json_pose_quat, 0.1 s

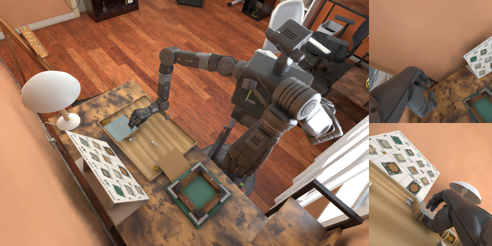R 376 -570 34, 69 -28 -66, 66 -14 74, 22, tips 15 28 124, 24 65 125, 6 66 126, -10 40 66, -21 39 60. L 580 34 621, 0 0 -100, -97 25 0, 6, tips 17 -32 106, 18 -62 108, 6 -43 74, -10 -41 66, -22 -39 59. Base. Camera 893 35 1145, -53 -27 -81, -56 82 8
{"right": {"position": [0.376, -0.570, 0.034], "rotation": [0.352, 0.724, 0.555, 0.210], "gripper": 0.022, "thumb": [0.015, 0.028, 0.124], "index": [0.024, 0.065, 0.125], "middle": [0.006, 0.066, 0.126], "ring": [-0.010, 0.040, 0.066], "little": [-0.021, 0.039, 0.060]}, "left": {"position": [0.580, 0.034, 0.621], "rotation": [0.001, -0.613, 0.790, 0.001], "gripper": 0.006, "thumb": [0.017, -0.032, 0.106], "index": [0.018, -0.062, 0.108], "middle": [0.006, -0.043, 0.074], "ring": [-0.010, -0.041, 0.066], "little": [-0.022, -0.039, 0.059]}, "base": [0.000, 0.000, 0.000]}

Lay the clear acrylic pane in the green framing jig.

{"right": {"position": [0.382, -0.572, 0.035], "rotation": [0.361, 0.720, 0.551, 0.217], "thumb": [0.015, 0.028, 0.125], "index": [0.024, 0.066, 0.125], "middle": [0.006, 0.066, 0.125]}, "left": {"thumb": [0.017, -0.032, 0.107], "index": [0.017, -0.062, 0.108], "little": [-0.021, -0.039, 0.059]}}
